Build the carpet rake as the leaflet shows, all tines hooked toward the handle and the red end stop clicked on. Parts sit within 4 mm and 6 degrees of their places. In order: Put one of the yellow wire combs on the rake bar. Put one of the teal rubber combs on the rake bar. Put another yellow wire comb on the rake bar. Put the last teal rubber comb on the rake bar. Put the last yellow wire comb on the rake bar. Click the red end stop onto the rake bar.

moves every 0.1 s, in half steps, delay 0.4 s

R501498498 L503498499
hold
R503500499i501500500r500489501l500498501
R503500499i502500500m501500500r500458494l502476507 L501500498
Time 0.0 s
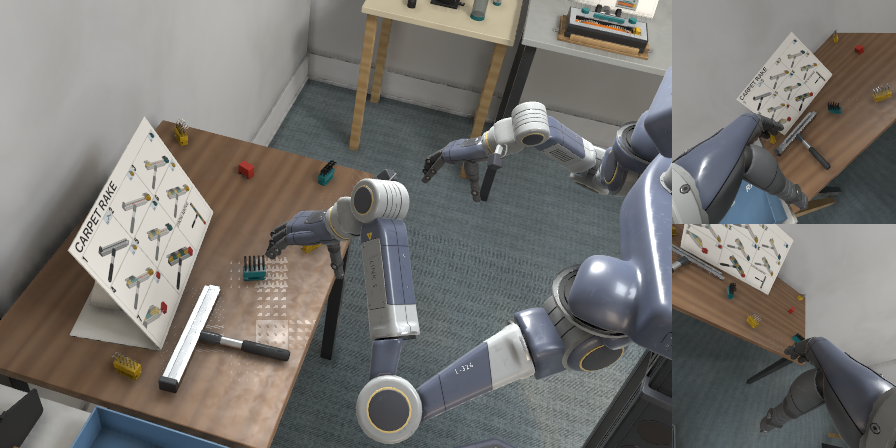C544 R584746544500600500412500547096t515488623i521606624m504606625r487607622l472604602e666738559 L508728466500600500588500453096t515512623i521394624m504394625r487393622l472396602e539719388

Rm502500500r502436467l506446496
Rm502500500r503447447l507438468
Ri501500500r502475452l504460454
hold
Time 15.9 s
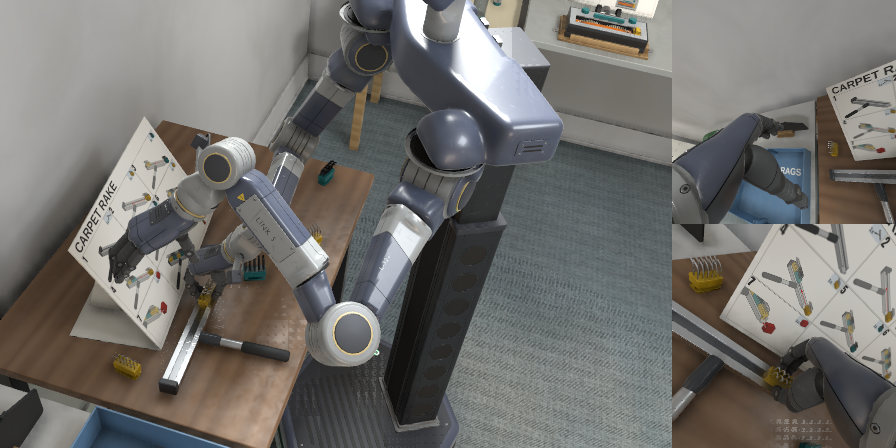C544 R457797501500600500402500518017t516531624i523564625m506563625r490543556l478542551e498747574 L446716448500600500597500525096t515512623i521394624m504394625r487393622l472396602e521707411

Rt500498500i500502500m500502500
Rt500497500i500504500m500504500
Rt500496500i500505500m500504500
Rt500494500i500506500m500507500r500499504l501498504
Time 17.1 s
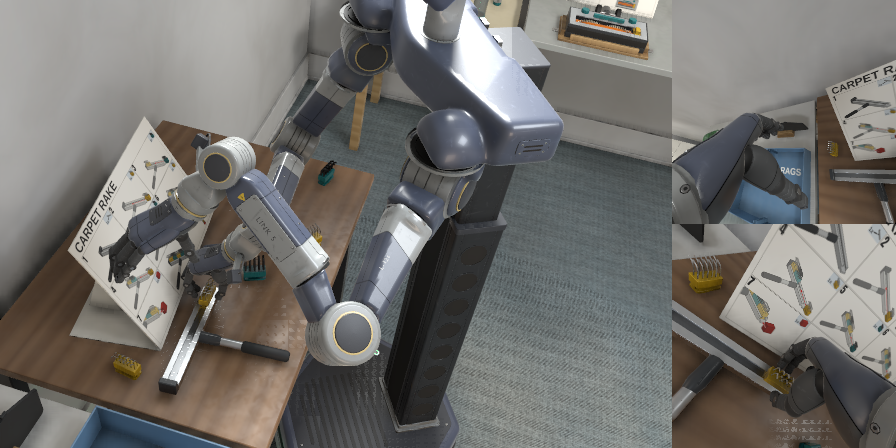C544 R457797501500600500402500518035t515522624i524572625m506572625r490541562l478540556e498747575 L446716448500600500597500525096t515512623i521394624m504394625r487393622l472396602e521707411

R510424511502480501500l501500501e485490514
R516456516502470501500e502500532
R518484517500464500500r500499501e517506542
R519500516500462500500e524508545
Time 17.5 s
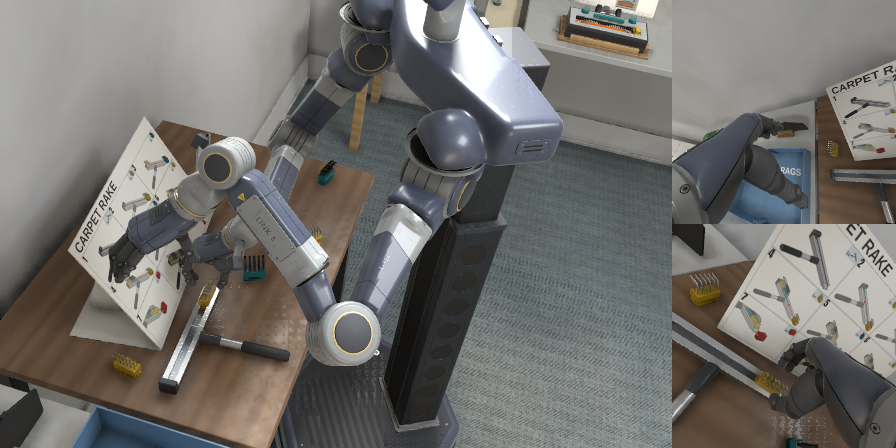C544 R457785502500600500401500517043t515518624i524576625m506576625r490541564l478539558e496746574 L446716448500600500597500525096t515512623i521394624m504394625r487393622l472396602e521707411

R519506516500464500500e526506546
R517506515500464500500
R516504516500464500500
R518504517500464500500
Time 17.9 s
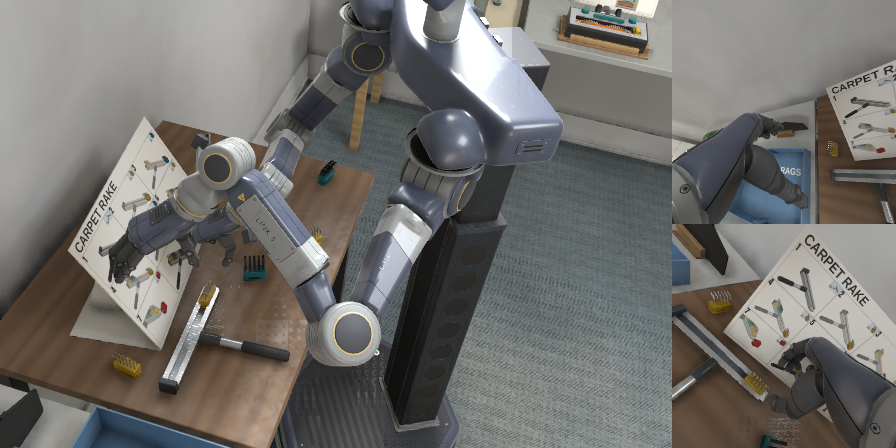C544 R459774504499600500400499496044t515517624i524576625m506576625r490541565l479539559e495745580 L446716448500600500597500525096t515512623i521394624m504394625r487393622l472396602e521707411

R519504516500464500500
R517504515500462500500
R516504516500462500500
R518506517501464498500
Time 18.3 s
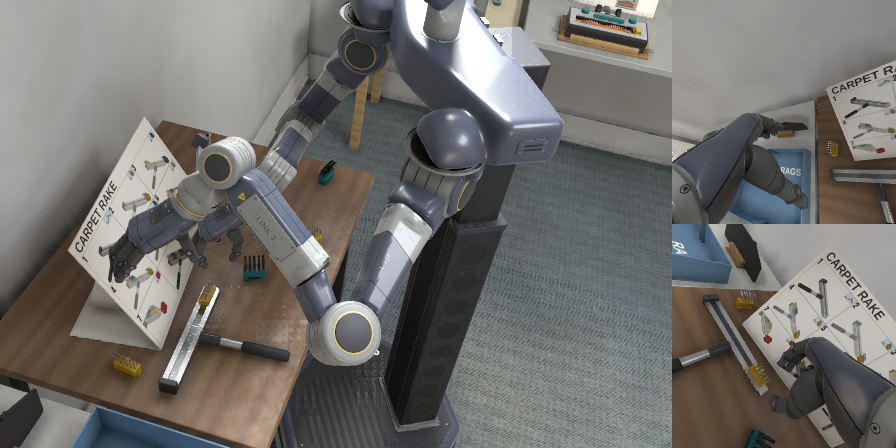C544 R463775507499600500405499469044t515517624i524576625m506576625r490540566l479539559e501746590 L446716448500600500597500525096t515512623i521394624m504394625r487393622l472396602e521707411

R519506516499464497500
R517504515498464499500
R518504517500464500500
R519504516500464500500
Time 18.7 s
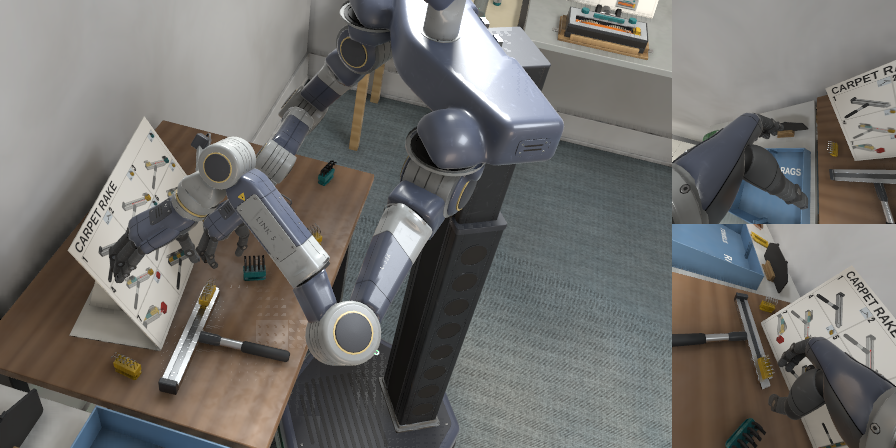C544 R467777511499600500419499441044t515517624i524576625m506576625r490540566l479539559e501741604 L446716448500600500597500525096t515512623i521394624m504394625r487393622l472396602e521707411

R517504515500464500500
R517504515500464500500e466448533
R519506516500464500500
R519506516500464500500
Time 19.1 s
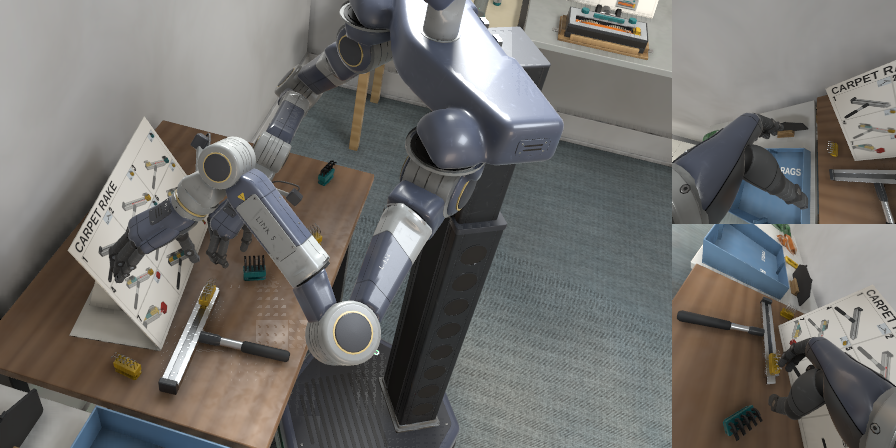C544 R470778514500600500436500423044t515517624i524576625m506576625r490540566l479539559e498735611 L446716448500600500597500525096t515512623i521394624m504394625r487393622l472396602e521707411

R517504515500464500500
R517504515501462498500
R519506516501462498500
R518504513498464499500
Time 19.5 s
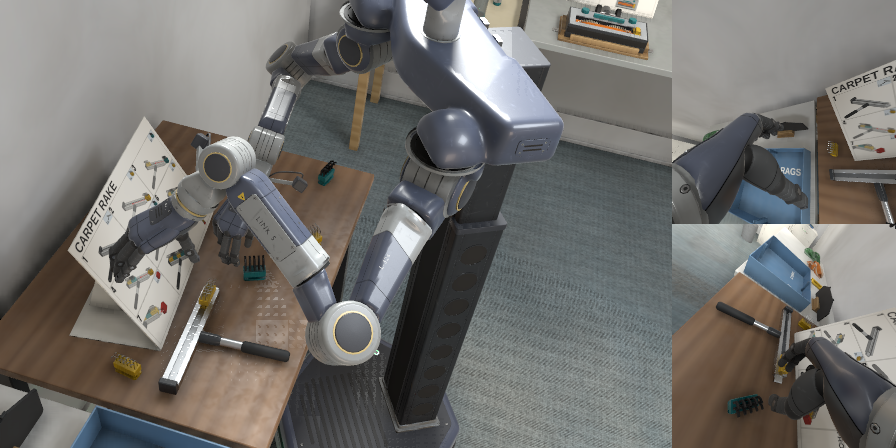C544 R473779517499600500459500409044t515517624i524576625m506576625r490540566l479539559e492724619 L446716449500600500597500525096t515512623i521394624m504394625r487393622l472396602e521707411

R520504514498464499500
R517504515500466500500
R513504513500472500500
R511502509500478500500e477464488
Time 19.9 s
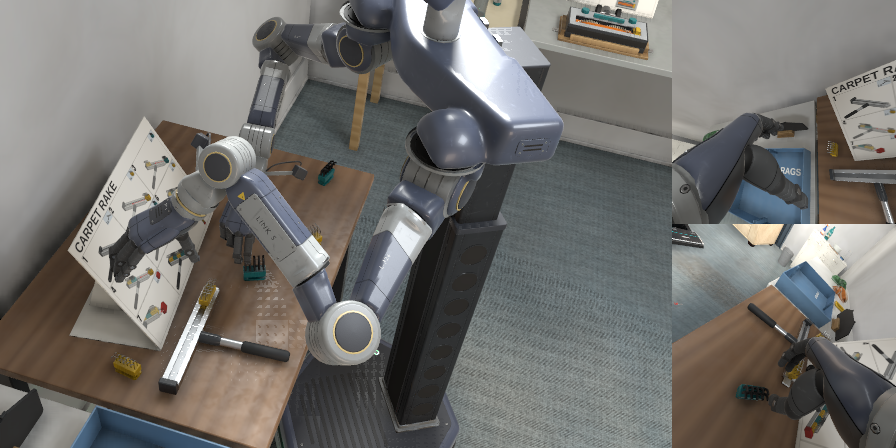C544 R477780520499600501486501401044t515517624i524576625m506576625r490540566l479539559e483711621 L446716449500600500597500525096t515512623i521394624m504394625r487393622l472396602e521707411

R507500504500488500500
R506500501
hold
hold
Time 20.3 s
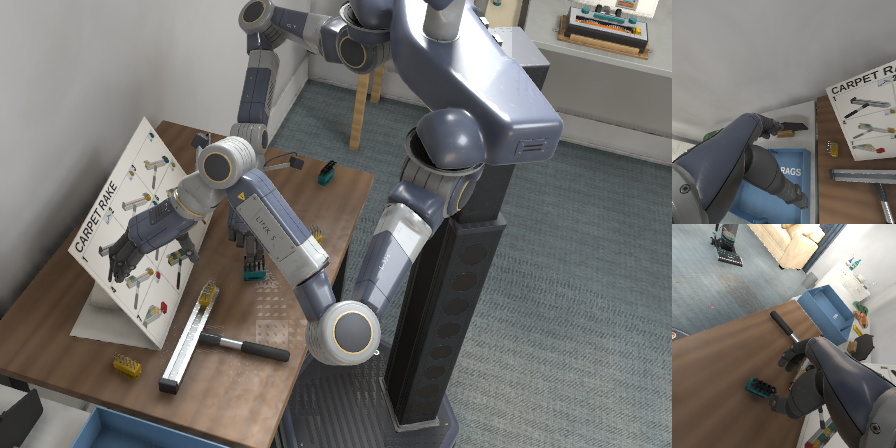C544 R480781523500600500511500401044t515517624i524576625m506576625r490540566l479539559e476699620 L446716449500600500597500525096t515512623i521394624m504394625r487393622l472396602e521707411

hold
hold
hold
R503500499
hold
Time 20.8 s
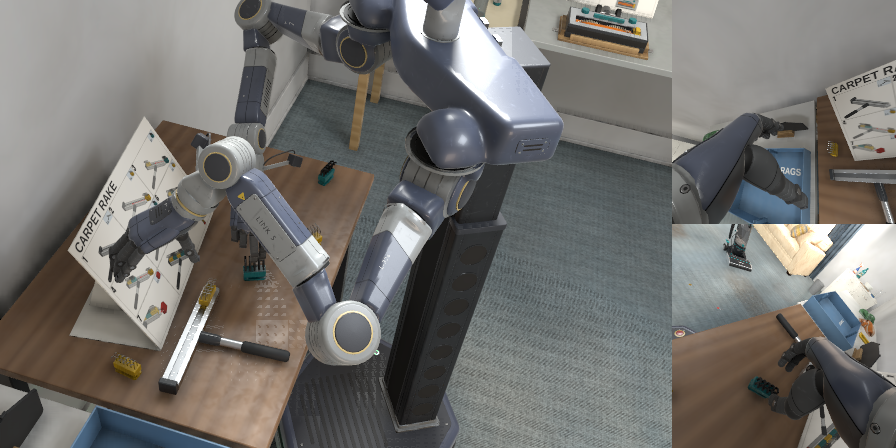C544 R481781523500600500516500401044t515517624i524576625m506576625r490540566l479539559e474697619 L446716449500600500597500525096t515512623i521394624m504394625r487393622l472396602e521707411

hold
R499526502500498500500
R496552502
R499562502500498500500
R503558499t500504500i500496500m500496500
R502550497t500512500i500489500m500488500
R502538497i500489500m500488500
R502520497t500511500i500489500m500488500
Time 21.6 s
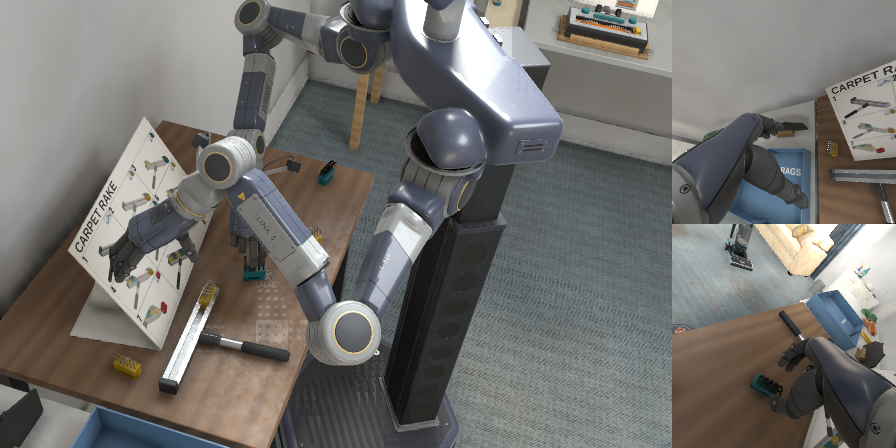C544 R480789524500600500517500401044t515517624i524576625m506576625r490540566l479539559e475702617 L446716449500600500597500525096t515512623i521394624m504394625r487393622l472396602e521707411

R503506499t500508500i500495500m500495500
Rt500499500i500496500m500495500
Rt500501499i499499500m500498499
Rt501507498i499496499m500496498r500501498l500500499
